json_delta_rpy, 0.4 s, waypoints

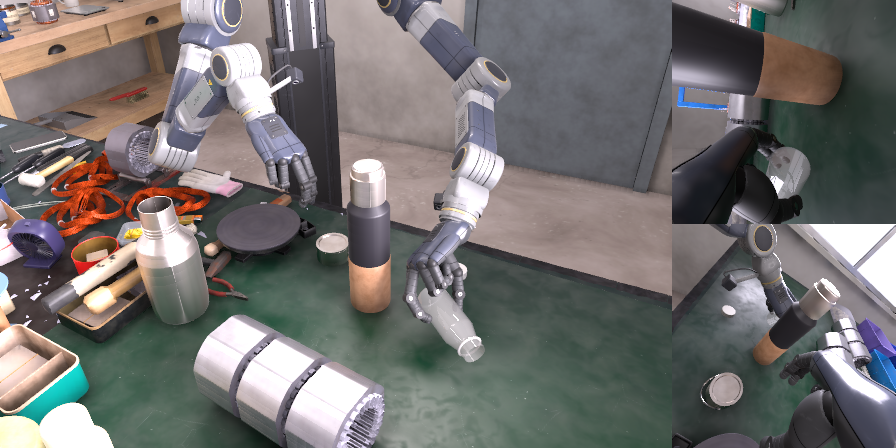R 460 -131 165, 0 0 -100, 91 42 0, 73, tips 15 3 124, 24 91 125, 6 91 125, -10 40 66, -22 39 59. L 713 56 48, 59 6 -81, -11 99 0, 42, tips 16 -21 124, 24 -76 125, 6 -79 125, -9 -41 58, -21 -40 53. Camera 1317 -234 646, -82 17 -55, 24 97 -5

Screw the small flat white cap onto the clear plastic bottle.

{"right": {"position": {"x": -0.4, "y": 0.4, "z": 0.2}, "thumb": {"thumb_x": 0.0, "thumb_y": -0.2, "thumb_z": 0.0}, "index": {"index_x": 0.0, "index_y": 0.2, "index_z": 0.0}, "middle": {"middle_x": 0.0, "middle_y": 0.2, "middle_z": 0.0}, "ring": {"ring_x": -0.1, "ring_y": 0.1, "ring_z": -0.8}, "little": {"little_x": 0.2, "little_y": 0.0, "little_z": 0.1}}, "left": {"position": {"x": -52.2, "y": 42.6, "z": 12.8}, "rotation": {"roll": 0.3, "pitch": 0.4, "yaw": 16.6}, "grip": 0.27, "thumb": {"thumb_x": 0.0, "thumb_y": -17.4, "thumb_z": -3.9}, "index": {"index_x": -1.0, "index_y": 8.7, "index_z": -1.1}, "middle": {"middle_x": 0.1, "middle_y": 9.4, "middle_z": -1.9}, "ring": {"ring_x": -1.0, "ring_y": -1.2, "ring_z": -1.4}, "little": {"little_x": 0.1, "little_y": -0.9, "little_z": -1.1}}}
